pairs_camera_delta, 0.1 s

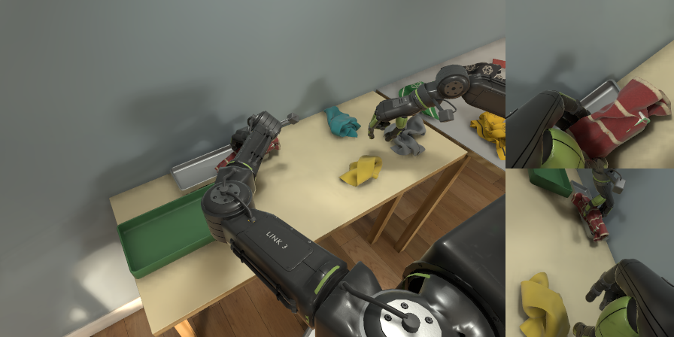R 375 -94 883, -1 63 78, -98 -17 12, 17, tips 15 24 124, 15 69 125, 7 43 74, -10 40 66, -21 39 59. L -5 -48 971, 1 66 75, 50 65 -58, 38, tips 15 -21 125, 21 -74 125, 4 -74 126, -12 -74 121, -27 -68 109. Base. Camera 1515, -2 -68 -74

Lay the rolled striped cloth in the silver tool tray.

R: position x=+0 y=+0 z=+0 grip=+1 thumb thumb_x=+0 thumb_y=+1 thumb_z=+0 index index_x=+1 index_y=+0 index_z=+0 middle middle_x=+0 middle_y=+0 middle_z=+0 ring ring_x=+0 ring_y=-1 ring_z=+0 little little_x=+1 little_y=+0 little_z=-1 | L: position x=-15 y=+0 z=-1 rotation rx=+0.9 ry=-0.2 rz=+0.2 grip=-15 thumb thumb_x=+1 thumb_y=-14 thumb_z=-2 index index_x=+0 index_y=+9 index_z=-1 middle middle_x=+1 middle_y=+5 middle_z=-2 ring ring_x=+0 ring_y=+0 ring_z=+1 little little_x=+0 little_y=+0 little_z=+0 | base forward=+0 left=+0 turn_left=+0.0
